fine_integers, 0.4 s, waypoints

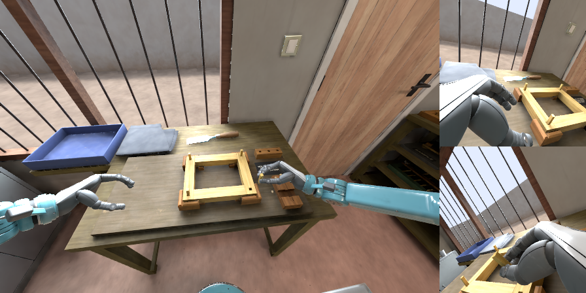R 427 -205 143, -1 97 -24, 99 5 13, 5, tips 15 34 125, 22 54 126, 4 55 126. L 407 230 180, -4 -82 -58, -100 5 0, 56, tips 15 -11 124, 21 -82 126, 4 -82 126. Base. Head -9 43. Camera 148 -12 575, 72 -11 -68, -15 -99 0
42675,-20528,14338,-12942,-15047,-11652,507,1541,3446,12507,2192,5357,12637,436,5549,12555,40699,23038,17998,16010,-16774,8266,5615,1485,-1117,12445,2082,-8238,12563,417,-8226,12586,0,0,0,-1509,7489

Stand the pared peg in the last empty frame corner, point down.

43100,-18196,13244,-13571,-12568,-12246,0,1878,5135,11986,2008,4065,12122,452,5092,12338,40688,23035,17999,16009,-16773,8265,5614,1470,-1130,12446,2078,-8256,12563,372,-8290,12581,8,-5,0,-1514,7491
